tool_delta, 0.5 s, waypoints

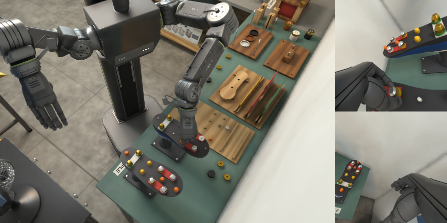R -286 538 361, 0 100 0, 52 0 -85, 81, tips 13 -10 103, 18 89 104, 3 90 105, -11 90 102, -24 88 86. L 71 817 418, 0 100 2, -5 -2 100, 11, tips 13 -23 105, 13 -56 105, 6 -36 54, -8 -33 49, -18 -34 44. Base. Camera 1015, 1 83 55, 100 -2 0

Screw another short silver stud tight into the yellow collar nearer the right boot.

R501500500 L499499499501501359494t499496500i500504500m500500508r499499507l501501505 B500500500
